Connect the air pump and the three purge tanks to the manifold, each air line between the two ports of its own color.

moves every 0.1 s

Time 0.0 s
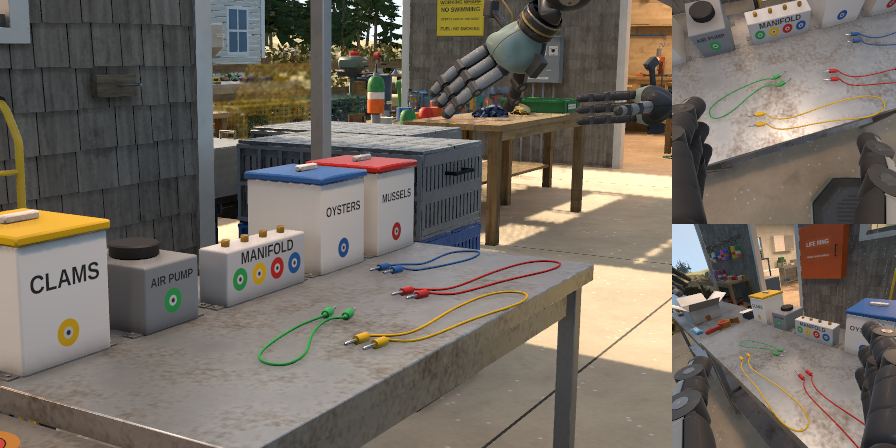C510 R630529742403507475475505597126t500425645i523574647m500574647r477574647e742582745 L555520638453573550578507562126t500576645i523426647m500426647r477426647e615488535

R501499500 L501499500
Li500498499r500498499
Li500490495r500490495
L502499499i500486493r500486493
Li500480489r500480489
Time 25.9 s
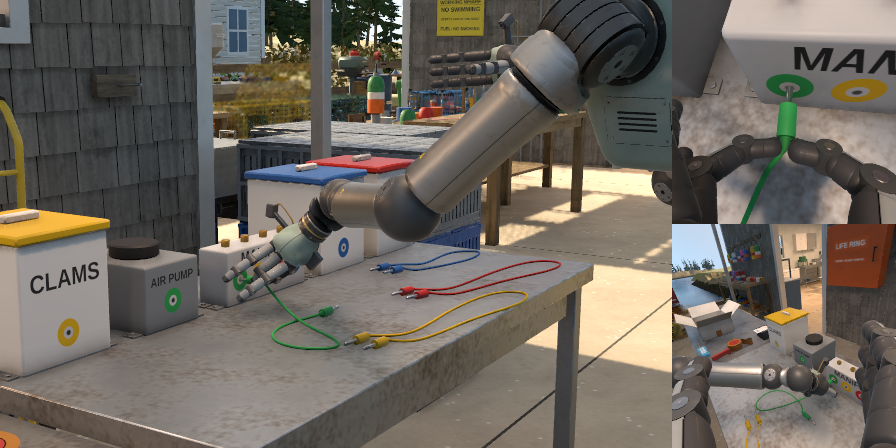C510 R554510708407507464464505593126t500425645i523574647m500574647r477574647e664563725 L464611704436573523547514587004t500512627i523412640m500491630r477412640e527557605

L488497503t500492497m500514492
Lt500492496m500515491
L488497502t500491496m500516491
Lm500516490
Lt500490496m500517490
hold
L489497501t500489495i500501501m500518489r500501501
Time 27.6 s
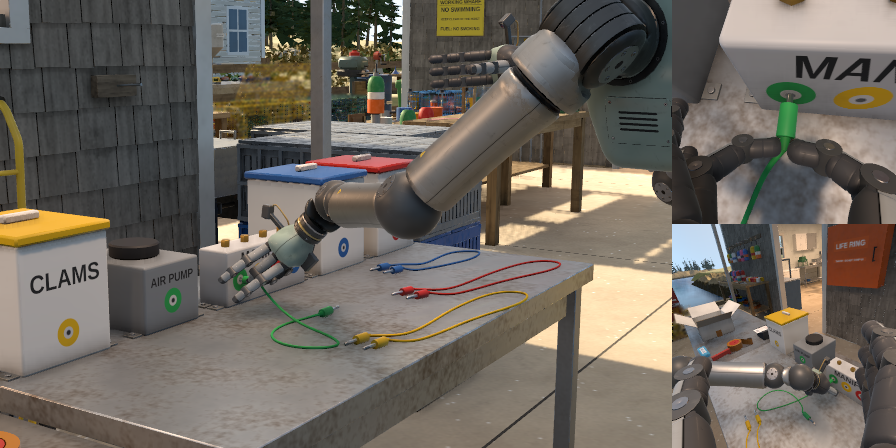C510 R554510708407507464464505593126t500425645i523574647m500574647r477574647e664563725 L462612705436573523547514587004t500512627i523415641m500491630r477415641e527557606

Lt500485491m500525481
hold
Lt500484491i500502501m500526480r500502501
hold
L493498499t500489494i500496498m500520486r500496498e497495503
L496498497t500498499i500487492m500506495r500487492
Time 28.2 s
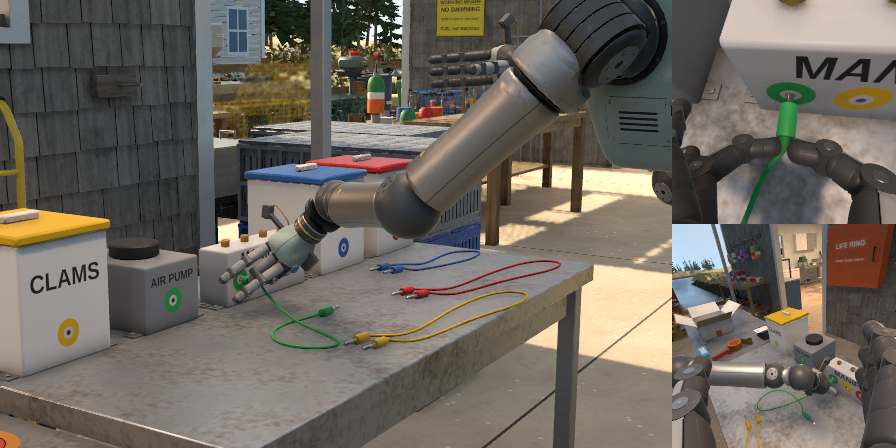C510 R554510708407507464464505593126t500425645i523574647m500574647r477574647e664563725 L462612705436573523547514587003t500512627i523416642m500491630r477416642e526556606

L497499496t500505502i500484489m500494500r500484489
Lt500506502i500486490m500492500r500486490
L499498497t500507503i500491493m500492501r500491493
L500498499t500507504i500495496r500495496
L501499499m500499500
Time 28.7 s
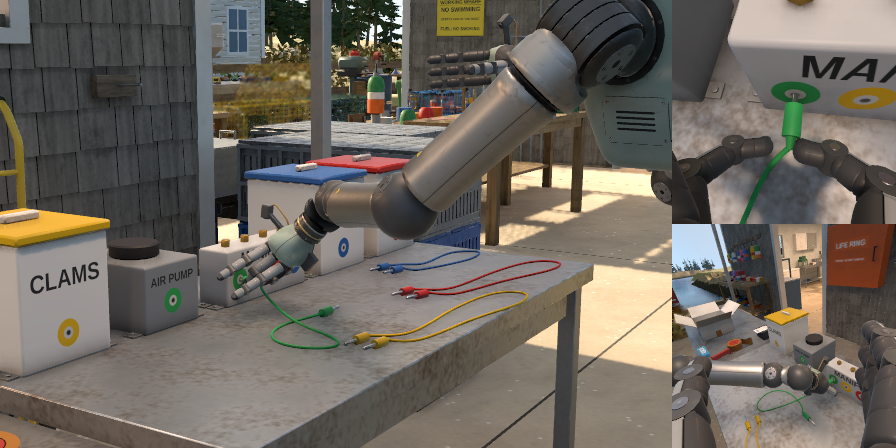C510 R553510708407507464464505593126t500425645i523574647m500574647r477574647e664563725 L462612704435573523546513588016t500517628i523398630m500483630r477398630e526557605

L502499500t500505503
Lm500501500
Lt500502501
Lt500498499
hold
hold
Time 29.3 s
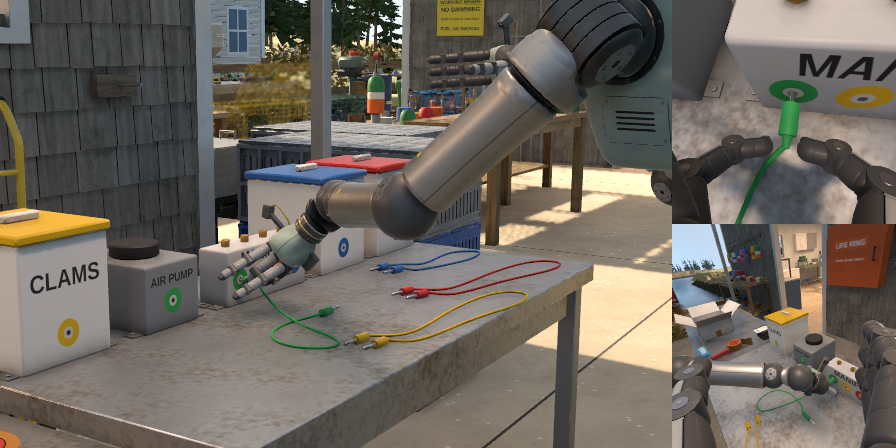C510 R553510708407507464464505593126t500425645i523574647m500574647r477574647e664563725 L462611704436573523546513588018t500519629i523398629m500484630r477397629e526557605

hold
L502500497t500497500m500503500
L504499496t500495500m500505500
Le504504501
L501499499t500496500m500505500
Lt500496500m500505500
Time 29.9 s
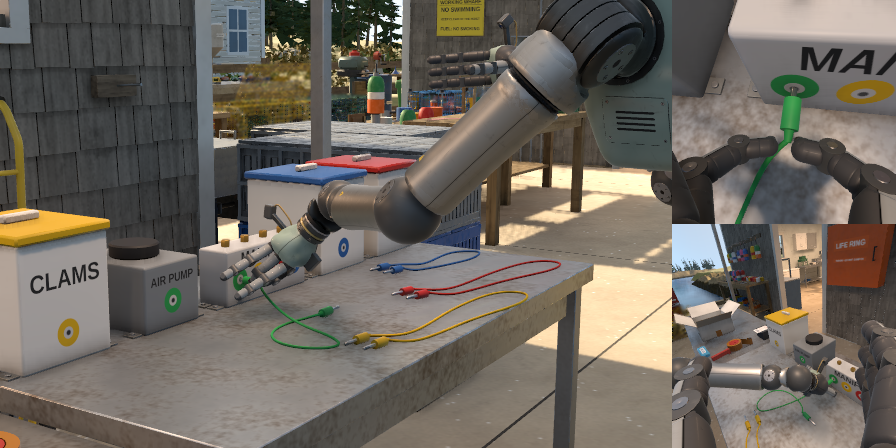C510 R553510708407507464464505593126t500425645i523574647m500574647r477574647e664563725 L463612704436573523546513588009t500515629i523398629m500488631r477397629e527558604

L498499500t500496500m500505500
L495499502t500501500m500505500
L491499504t500502499m500506499
L489499506t500499499m500501499
L486498507t500491496i500502501m500513492r500502501
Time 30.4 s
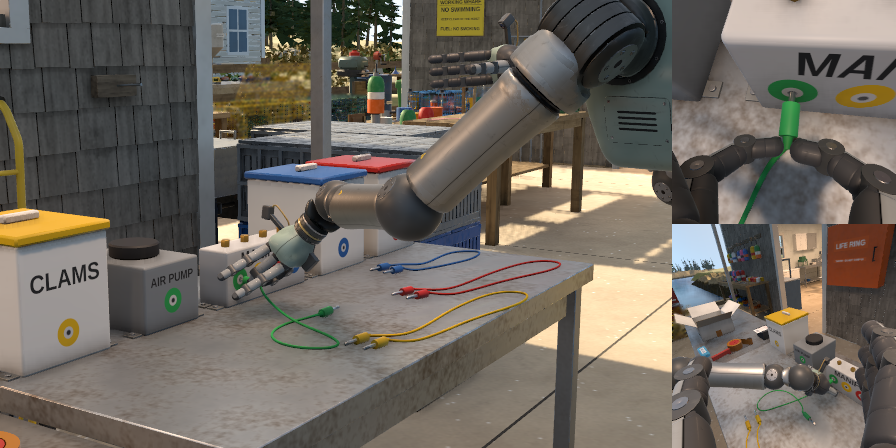C510 R554510708407507464464505593126t500425645i523574647m500574647r477574647e664563725 L462612705436573523547514587004t500514627i523398629m500492630r477397629e528557606

L483498508t500483491i500504504m500523481r500504504
L480497508t500479487i500506505m500531473r500506505
L484498506i500506505r500506505
L489497503i500506505r500506505
L492497501i500506505r500506505
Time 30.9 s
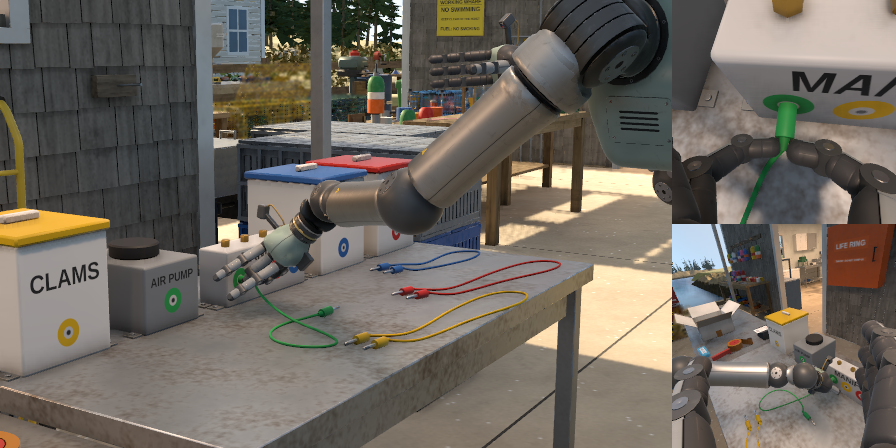C510 R554510708407506464464505593126t500425645i523574647m500574647r477574647e664563725 L460612707436573523547514587004t500511626i523404635m500490630r477404635e528556609

L495497498i500507505r500507505
L499498496m500532472
L502498495
L502499495t500480486i500503502m500533471r500503502
Lt500479485i500503502m500533470r500503502
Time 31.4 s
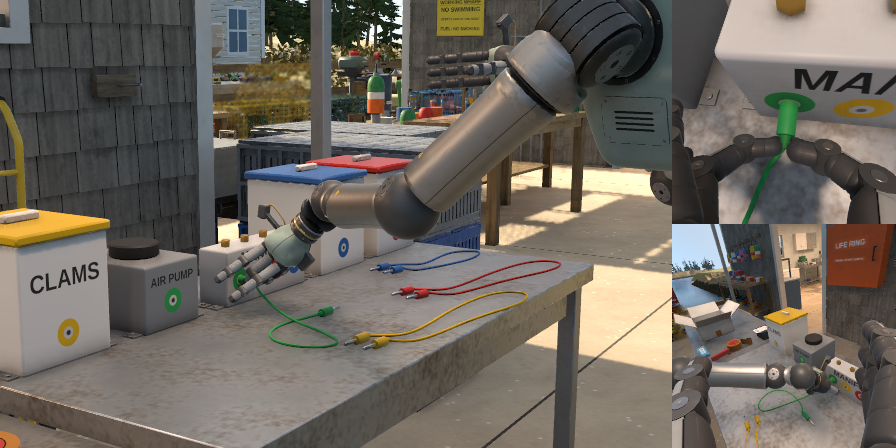C510 R553510708407507464464505593126t500425645i523574647m500574647r477574647e664563725 L460612706436573523547513587002t500511628i523411640m500492631r477411640e528557607

hold
Lt500478483m500533468
Lm500532468
L500499497t500484488i500496497m500525478r500496497
L499499498t500498497i500492494m500506492r500492494
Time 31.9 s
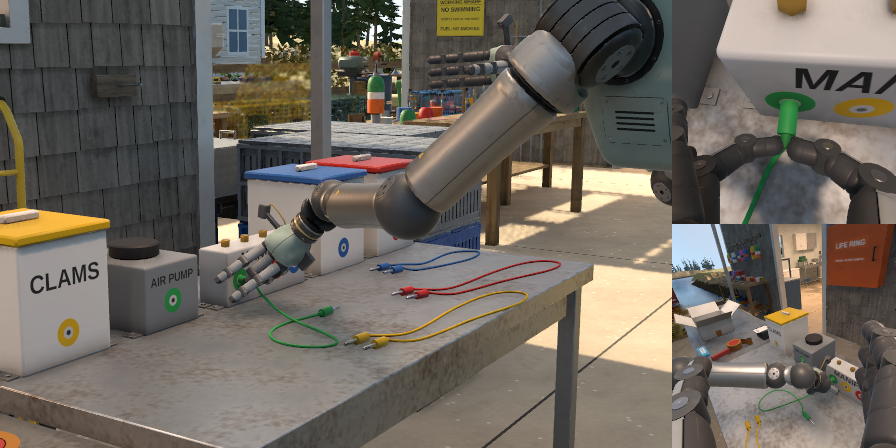C510 R553510708407507464464505593126t500425645i523574647m500574647r477574647e664563725 L460612706436573523547513587002t500512629i523413641m500492632r477413641e528557607

Lt500508501i500485489m500491498r500485489
L499498497t500510502i500486489m500488499r500486489
L502495497t500510501m500487500
L505491496t500508501m500492501
L509485495500501500500t500503499i500497497m500498500r500497497
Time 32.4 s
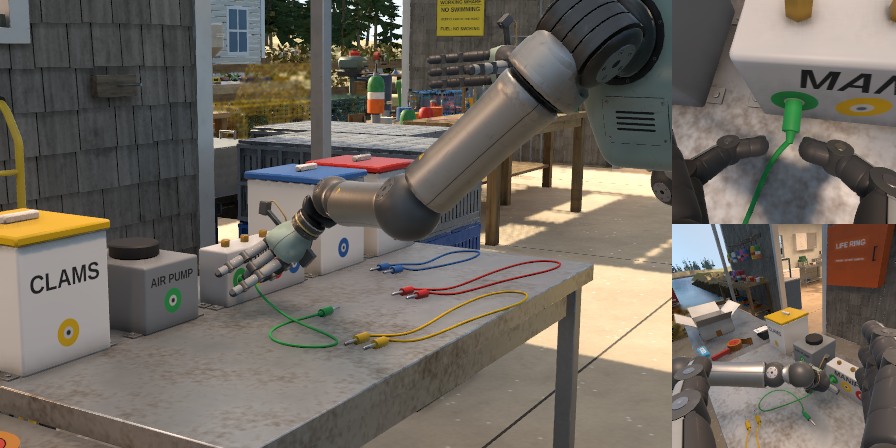C510 R553510708407507464464505593126t500425645i523574647m500574647r477574647e664563725 L461609705436573523546513588024t500522630i523400632m500480631r477400632e527557606

L513480494500503500500t500500499m500501500
L522480494500508500500t500498500
L529483494500513500500
L537487497500519501500e505512474
L541489498501524501500e508513473
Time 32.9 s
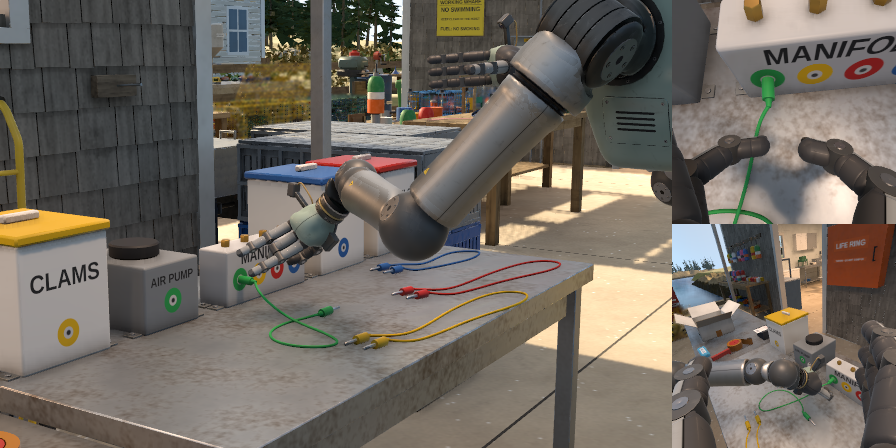C510 R553510708407507464464505593126t500425645i523574647m500574647r477574647e664563725 L476601703442573538566514574022t500520629i523400632m500481630r477400632e529562595

L543490499501526500500e513515476
L544490499501527500500e515514481
L542491499501526500500
L539492499500523500500
L529494500500517500500
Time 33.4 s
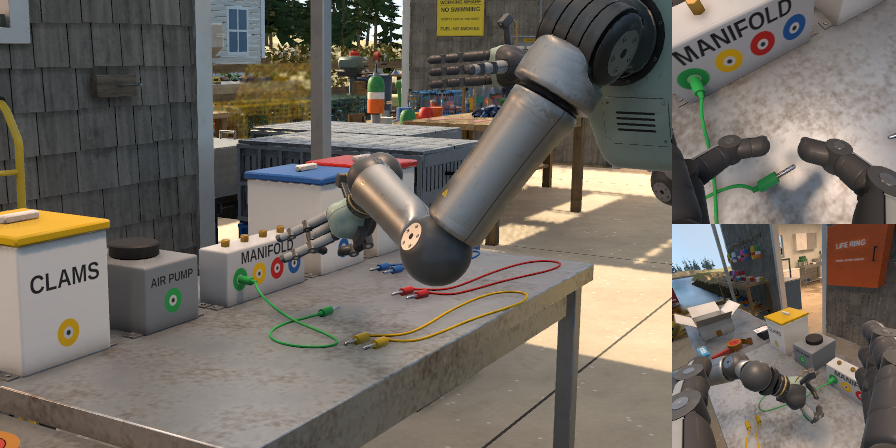C510 R553510708407507464464505593126t500425645i523574647m500574647r477574647e664563725 L499596704465572560592513538022t500520629i523400632m500481630r477400632e536569585

L519496501501512500500
L509498500
L503499499500502500500
hold
hold
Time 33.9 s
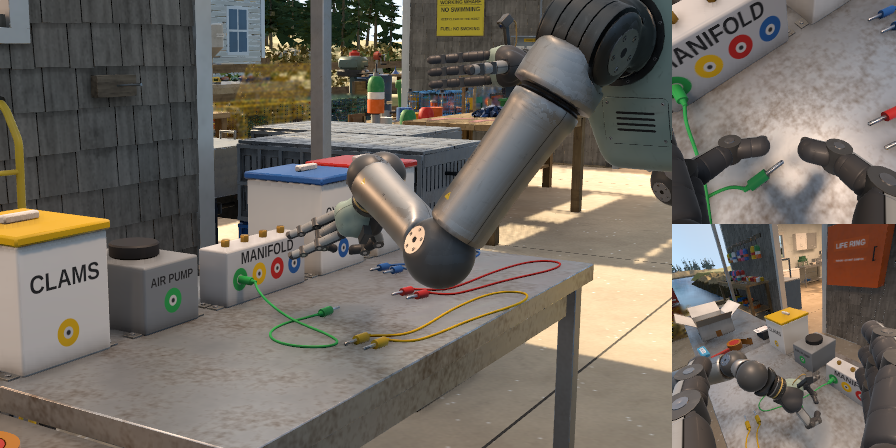C510 R553510708407507464464505593126t500425645i523574647m500574647r477574647e664563725 L502595704470571563594513530022t500520629i523400632m500481630r477400632e537570584

B500504504
B498516515
B496532530
B494544541
B493549545
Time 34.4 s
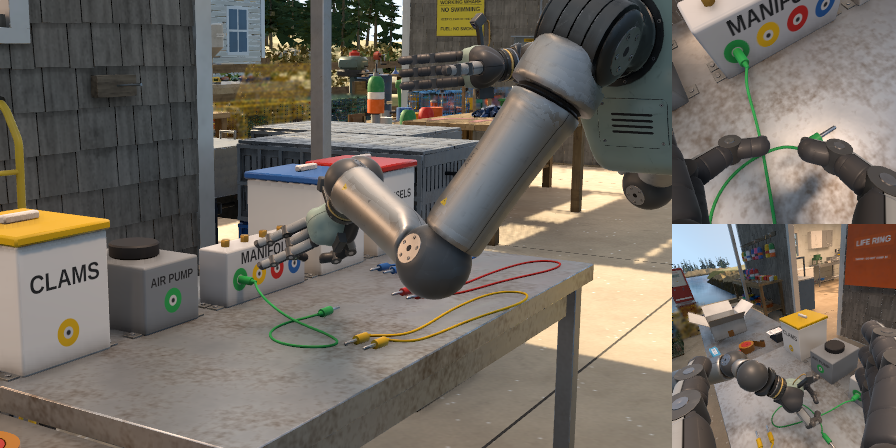C510 R536510687411507455455505589126t500425645i523574647m500574647r477574647e648563717 L485595679463572560591513540022t500520629i523400632m500481630r477400632e533570566

B494545541
B496532530
B498514515
hold
hold
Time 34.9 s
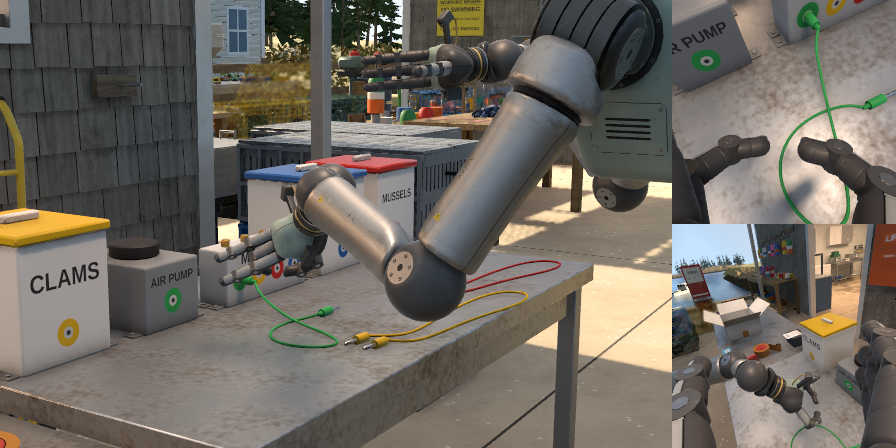C510 R525510670415507448449505586126t500425645i523574647m500574647r477574647e632563705 L475595658459571557588513546022t500520629i523400632m500481630r477400632e530570545

hold
hold
hold
hold
hold
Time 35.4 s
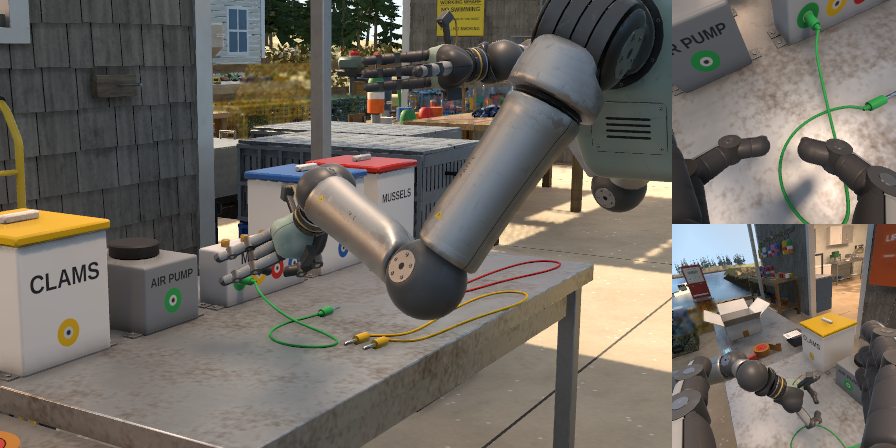C510 R524510669415507448448505586126t500425645i523574647m500574647r477574647e631563706 L475595657459571557588513546022t500520629i523400632m500481630r477400632e530570545

hold
hold
L503501503500504500500
L507502506500509500500
L512504512501516500500
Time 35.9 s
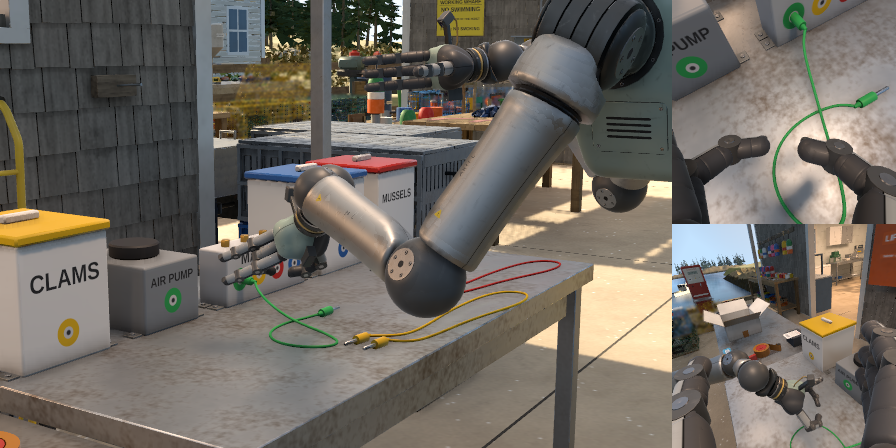C510 R525510670415507448449505586126t500425645i523574647m500574647r477574647e631563706 L477596660465571561592513538022t500520629i523400632m500481630r477400632e530569546

L516507519501522500500
L518508522501525501500
L519509523501526501500
L519509523500527500500
L518509524500526500500
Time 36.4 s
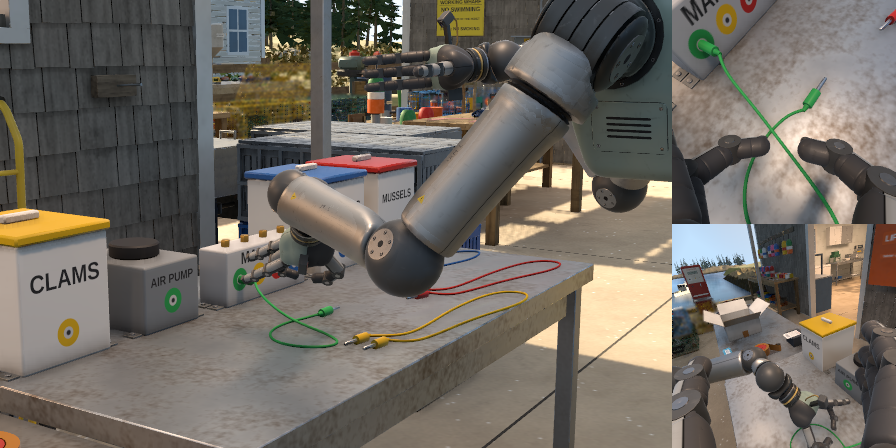C510 R525510670415507448449505586126t500425645i523574647m500574647r477574647e631563706 L487601673497570571599514491022t500520629i523400632m500481630r477400632e523565554

L515511521501521500500
L513512518501516500500
L508510512500509500500
L505507507
L502503502
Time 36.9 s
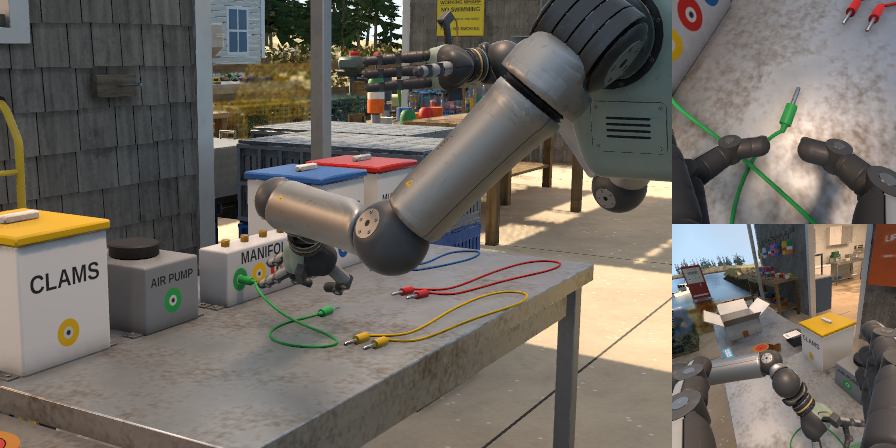C510 R525510670415507448449505586126t500425645i523574647m500574647r477574647e631563706 L492607681511570571595514471022t500520629i523400632m500481630r477400632e520561564

hold
hold
hold
L500504503500504500500
L501508507500508500500
L501513512500512500500
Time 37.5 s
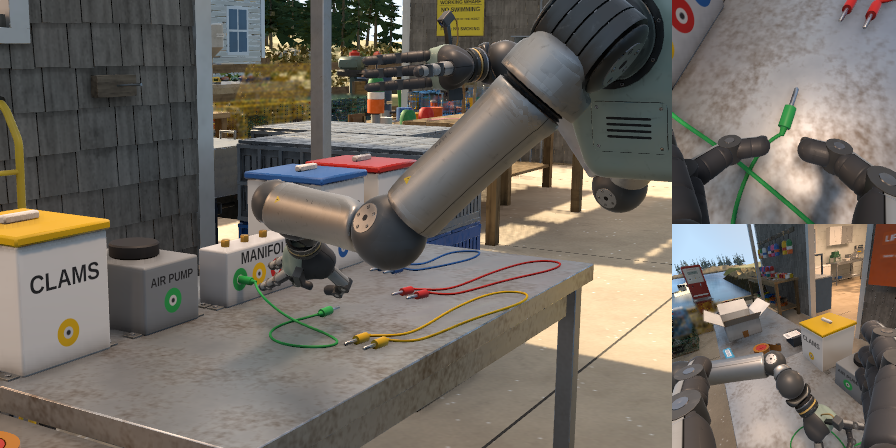C510 R525510670415507448449505586126t500425645i523574647m500574647r477574647e631563706 L492609683515570570593514466022t500520629i523400632m500481630r477400632e519559568

L500518514500515500500
L501518515501515500500
L502517513501512500500
L503514508500508501500
L503511504
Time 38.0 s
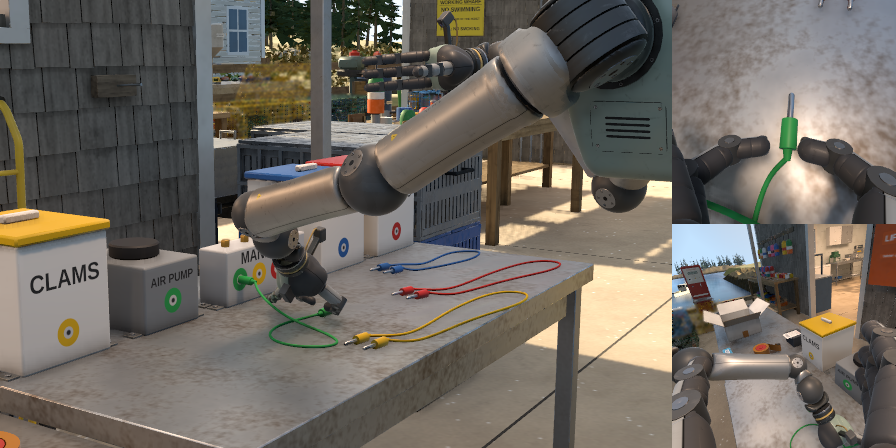C510 R525510670415507448449505586126t500425645i523574647m500574647r477574647e631563706 L493618690531569565582514445022t500520629i523400632m500481630r477400632e515544589

L502509501
L502505499e500490513
L501501499e500493507
L501500498e500496504
Le501498503
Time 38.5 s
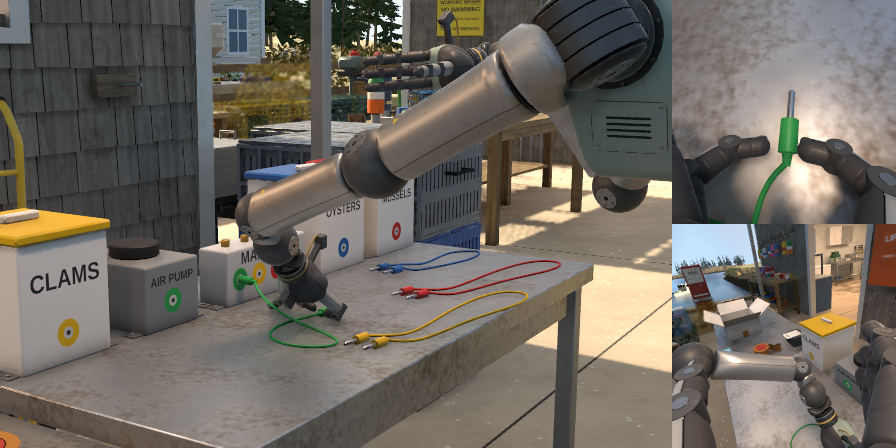C510 R525510670415507448449505586126t500425645i523574647m500574647r477574647e631563706 L493621691531570565582514445021t500520629i523400632m500481630r477400632e516540594

hold
hold
L503501497i500497497m500501500r500497497
Lt500497500m500505500
L503502497t500497500
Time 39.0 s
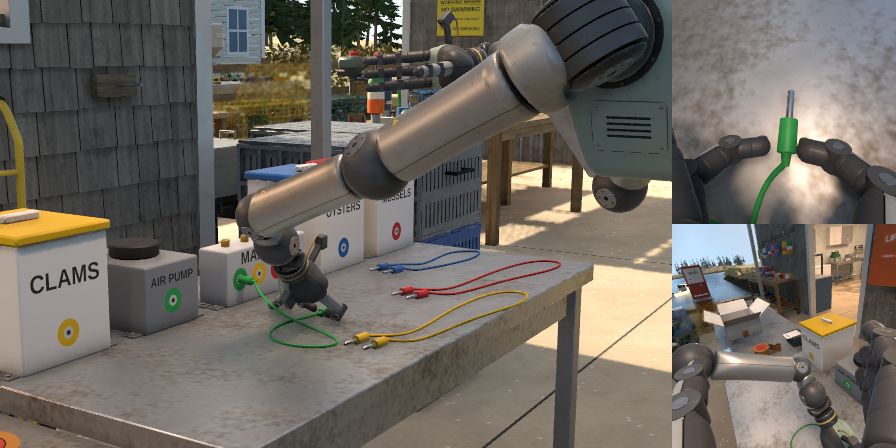C510 R525510670415507448449505586126t500425645i523574647m500574647r477574647e631563706 L494621691531570565582514445019t500519628i523401632m500482630r477400632e516540593

Lt500497500m500505500
Lt500497500m500505500
L501502498t500497501m500505500
Lt500502501m500501500
Lt500496498i500498498m500509495r500498498
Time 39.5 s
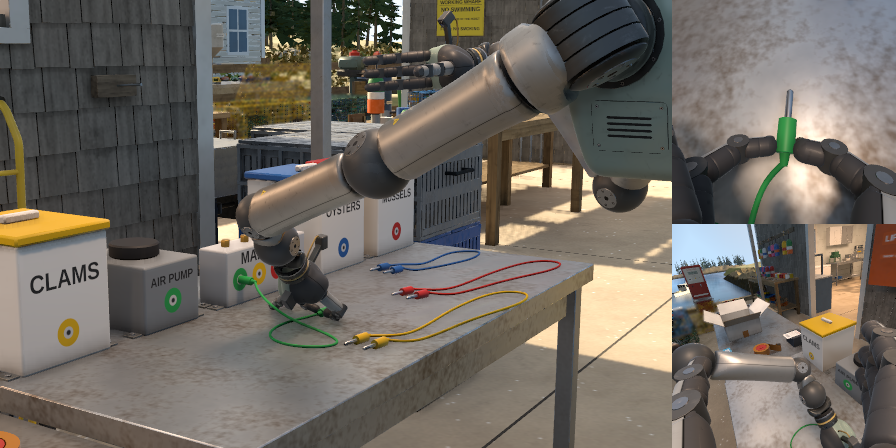C510 R525510670415507448449505586126t500425645i523574647m500574647r477574647e631563706 L494621691531570565582514445012t500516628i523401632m500487631r477401632e516540594

L502500497t500491494i500501501m500517488r500501501
L502496497t500487492i500504503m500522484r500504503
L502487497i500506505r500506505
L501476497t500488494i500507505m500518489r500507505
L500469495500498500500t500492496i500507505m500513493r500507505
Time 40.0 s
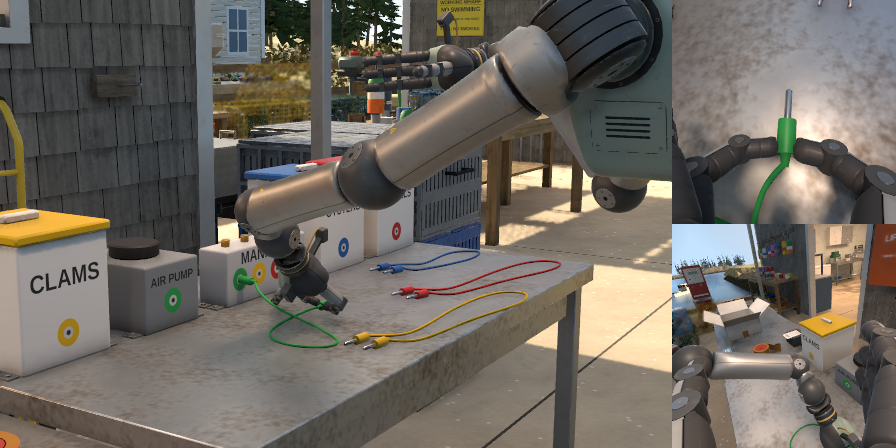C510 R525510670415507448449505586126t500425645i523574647m500574647r477574647e631563706 L494617691531570565582514445010t500516628i523406637m500488630r477406637e514543588

L497468494500495500500t500493497i500506504m500511494r500506504
L492472490500490499500i500505503r500506504
L486476486500484499500i500504502
L481479481500479500500i500503502m500512493
L479481479501477500500i500504502m500511494
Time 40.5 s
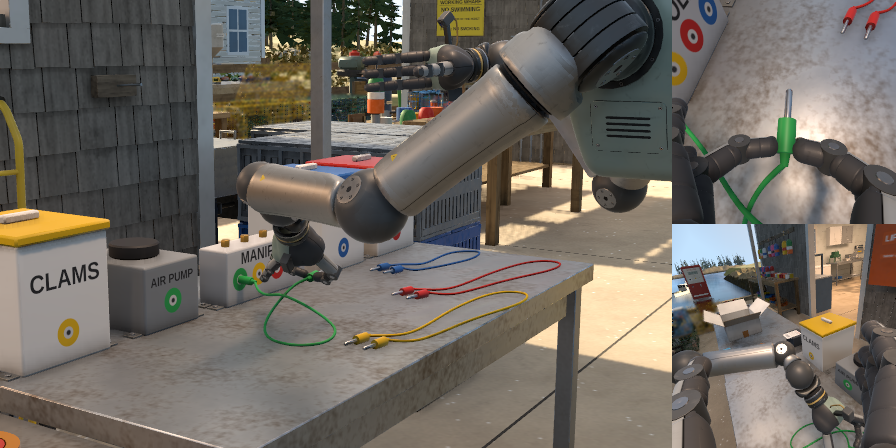C510 R525510670415507448449505586126t500425645i523574647m500574647r477574647e631563706 L487603685515570569593514466010t500516628i523414641m500488630r477414642e514553571

L478482479501475500500i500504502
L477482480500475500500i500502501m500512493e505512474
L477482480500475500500i500502501m500511494
L477483481500475500500i500502501m500512493
L478487481500474500500
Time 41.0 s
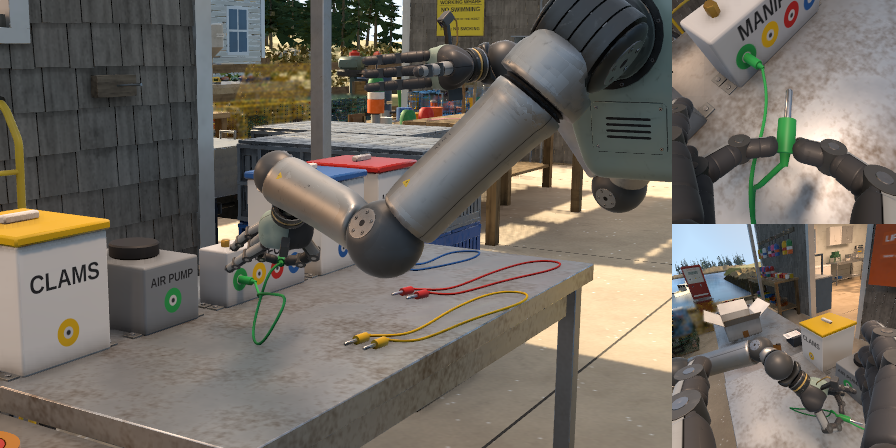C510 R525510670415507448449505586126t500425645i523574647m500574647r477574647e631563706 L474593674482570569598514512010t500516628i523418644m500488630r477414642e518560557

L478492481500475500500t500491495m500515491
L477499481500475500500t500493496i500502501m500512493
L476504482500475500500t500494497m500511494e505504493
L477508482500475500500t500493496m500512493e502502494
L477509482500475501500t500491495m500515491e500500497
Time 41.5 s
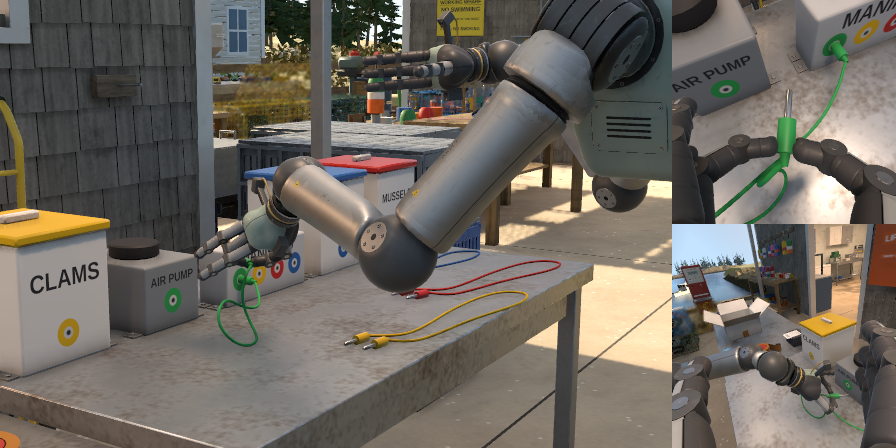C510 R525510670415507448449505586126t500425645i523574647m500574647r477574647e631563706 L460594664453571553582513556010t500516628i523420645m500488630r477414642e521563553

L477510482500475500500t500490494m500517489e497498500
L477509484500476500500t500488493m500519488
L478508489500481501500t500489494m500518489
L480506496500487501500t500491495i500501500m500515491
L484503500500493500500t500492496m500514492
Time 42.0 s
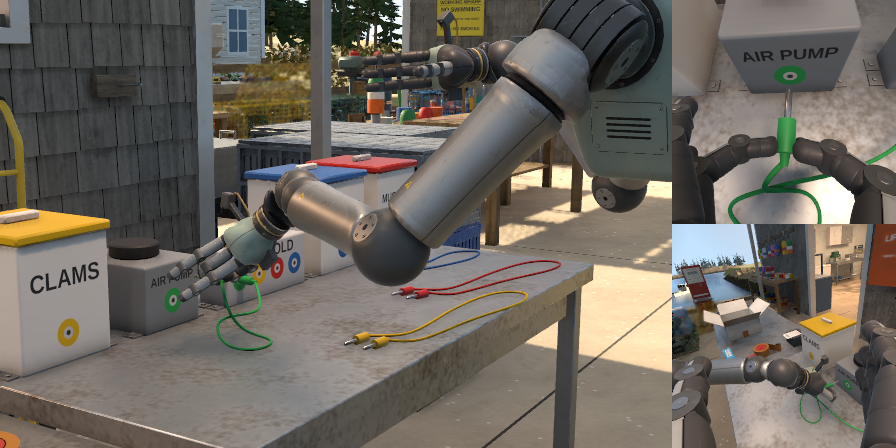C510 R525510670415507448449505586126t500425645i523574647m500574647r477574647e631563706 L447599657436571531555514583010t500516628i523421645m500488631r477414642e519561555

L491501503500497500500t500494497i500501500m500511494
L496499502i500502500
Li500501500
hold
hold
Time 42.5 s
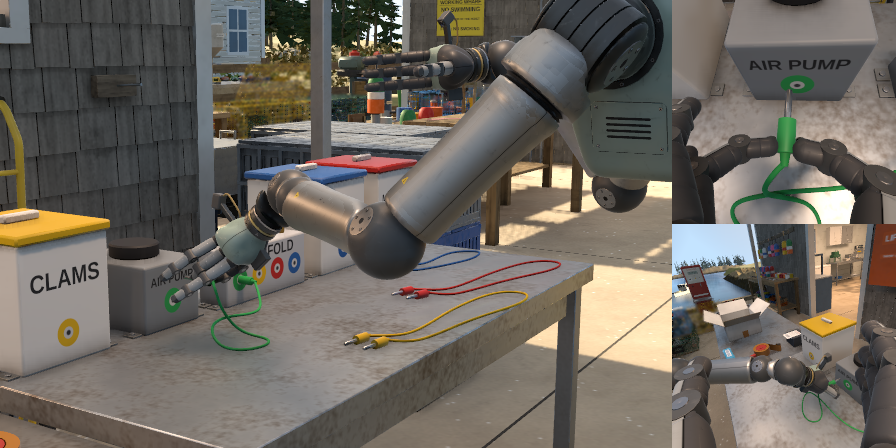C510 R525510670415507448449505586126t500425645i523574647m500574647r477574647e631563706 L444599658435571529552514584010t500516628i523423645m500488631r477414642e518560557

L500505501t500491495i500499500m500515491r500499499
L499511503t500490494m500516490
L497517505500499500500t500489494m500517490r500500499
L495521507500498500500r500502501
L494519508r500504502e498494517
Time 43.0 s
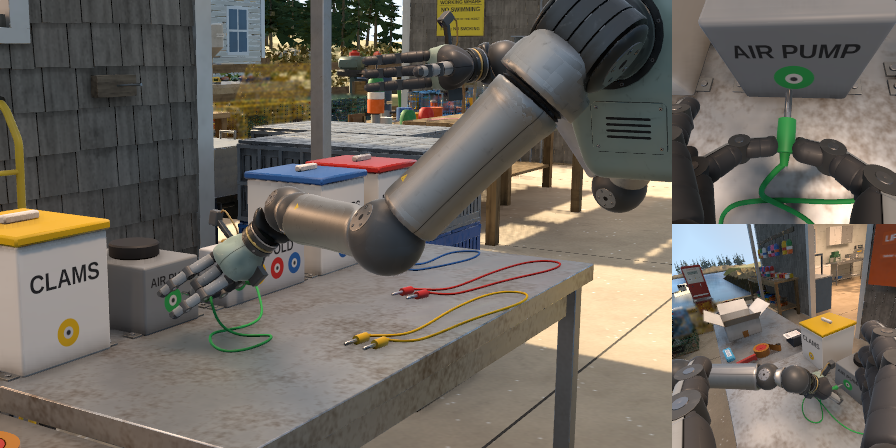C510 R525510670415507448449505586126t500425645i523574647m500574647r477574647e631563706 L443608660435571528551514585010t500515628i523422645m500488631r477415642e518560561

L493513508500499499500m500518489r500505503e497493517
L490506507r500504502
L489502507500500500500
L490499506
L492498505r500502500
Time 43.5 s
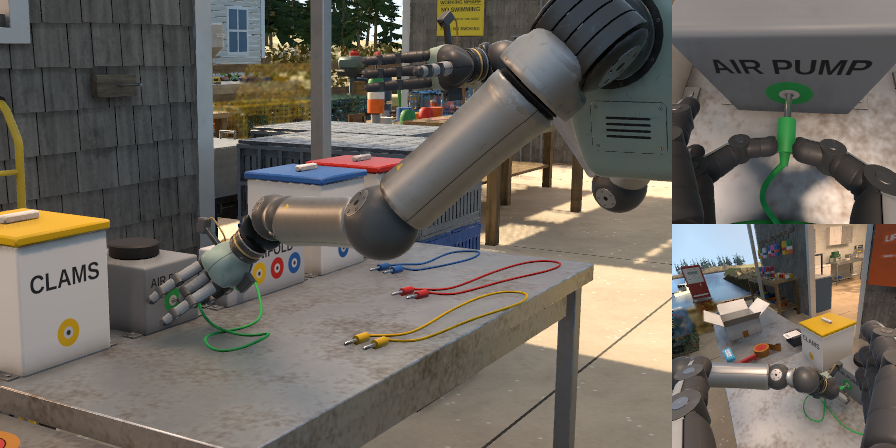C510 R525510670415507448449505586126t500425645i523574647m500574647r477574647e631563706 L437611665435571527551514585010t500515629i523422645m500488631r477420644e517556569

L494498504
L494498503
L494498503t500488493m500519488r500501501
L493499503t500486492m500523485
L495499502t500484490m500525482
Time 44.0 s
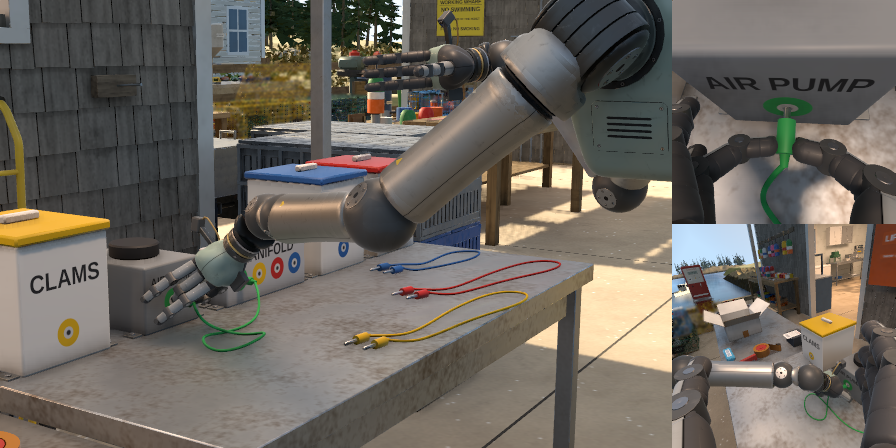C510 R525510670415507448449505586126t500425645i523574647m500574647r477574647e631563706 L434611666435571527551514585010t500515628i523422645m500488631r477422645e516555573

L496498501t500482488m500528478
Lt500480486m500531475
Lt500479485m500533472
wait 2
L498498500t500488493m500520488
L500498499t500501500m500501500
L501498499m500500501
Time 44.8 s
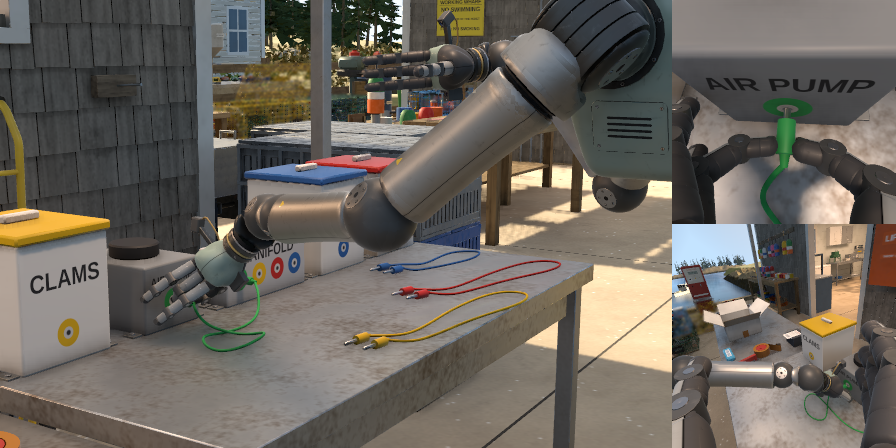C510 R525510670415507448449505586126t500425645i523574647m500574647r477574647e631563706 L434611666435571527551514585010t500515628i523422645m500488631r477422645e516555573

L502498498t500501500m500499500
L505499496500498500500t500501500m500499500
L508501493500497500500t500502500m500499500
L510502492500497500500t500503499m500498499
L509501493500497500500t500502500i500498499m500497499r500498499
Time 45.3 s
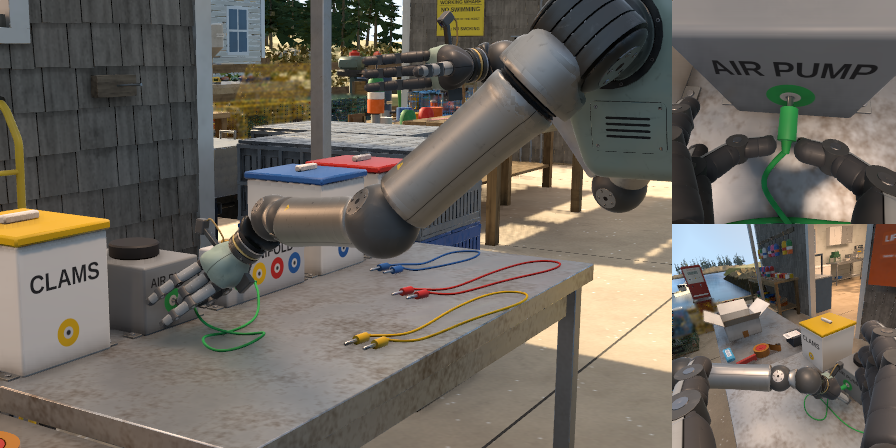C510 R525510670415507448449505586126t500425645i523574647m500574647r477574647e631563706 L437611664435571525548514587014t500518628i523422645m500486631r477422645e517556570

L506500496t500501500i500487493r500487493
L502500497t500499501i500484491r500481489
Li500484490r500482488
Li500487491r500489492
Li500490492r500495496
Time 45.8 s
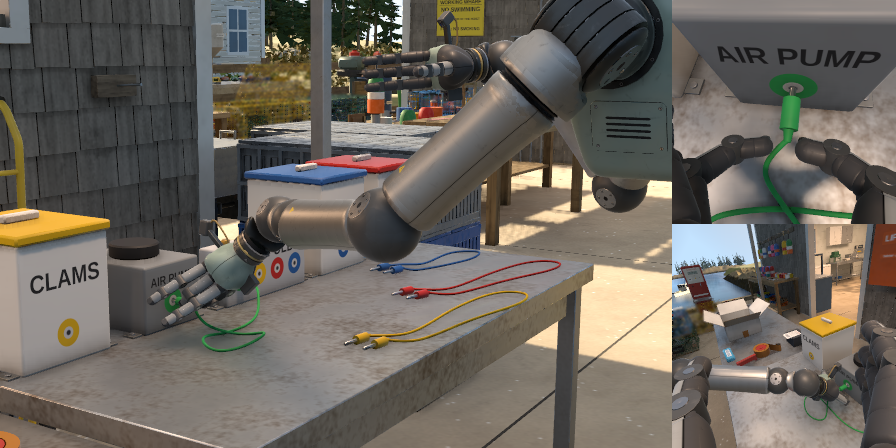C510 R525510670415507448449505586126t500425645i523574647m500574647r477574647e631563706 L438612663434571524547514587017t500518629i523405635m500483631r477405635e518557569

Lr500492493
Lt500497500i500497497m500503500r500493494
L501499499t500495500m500505500
hold
Lt500496500m500505500
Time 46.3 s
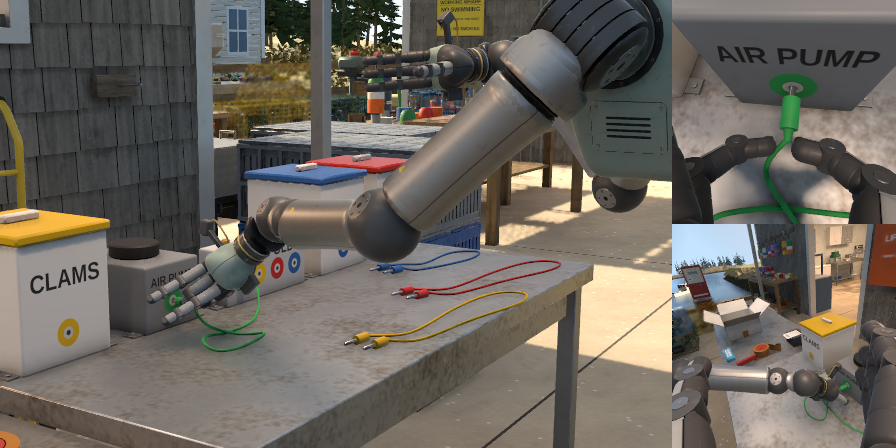C510 R525510670415507448449505586126t500425645i523574647m500574647r477574647e631563706 L438612663434571524547514587010t500514629i523401632m500487631r477399631e518557569

Lt500497500m500505500
L500499500t500501500m500505500
L497499501m500506499
L493499504m500506499
L491499506m500506499
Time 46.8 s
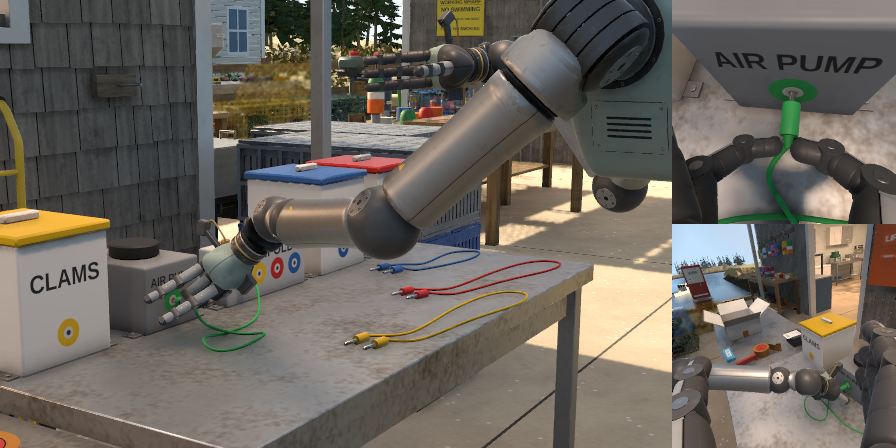C510 R525510670415507448449505586126t500425645i523574647m500574647r477574647e631563706 L437612664434572524547514587005t500514628i523401632m500492631r477399631e518557571

L490498507m500503500
L486497508t500493497i500498498m500513492r500500499
L483497510t500485492i500501501m500524482r500503502
L486499508t500479486i500504503m500531471r500506505
Lt500480488i500506505m500531473r500506505
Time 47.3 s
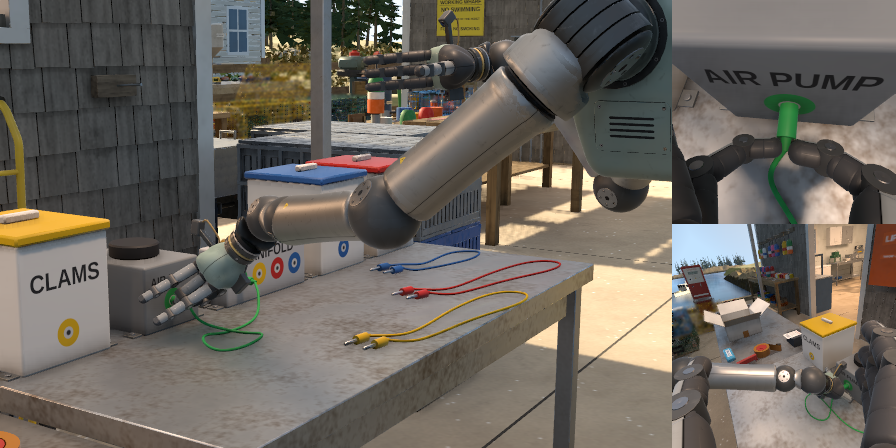C510 R525510670415507448448505586126t500425645i523574647m500574647r477574647e631563706 L435612666434572524547514587004t500513626i523404635m500491629r477405636e517554575

L492497503i500506505r500505503e496493507
L495497501i500507505r500504503e496496501
L499497498i500505503m500532472e498499498
L502498496r500505503e500502496
L504498496t500480486r500502501
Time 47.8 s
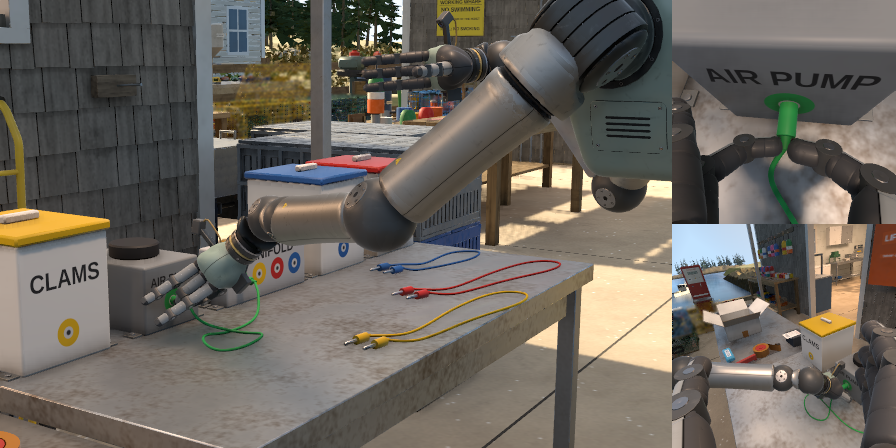C510 R524510671415507448449505586126t500425645i523574647m500574647r477574647e631563706 L435612666434571524547514587003t500512628i523415642m500492631r477412641e517555573

Li500497498m500533470
Lt500479485m500533469r500502501
Lt500479484r500504502
hold
Lt500480485i500496497m500530471r500501501
L501500498t500491493i500492494m500516485r500492495
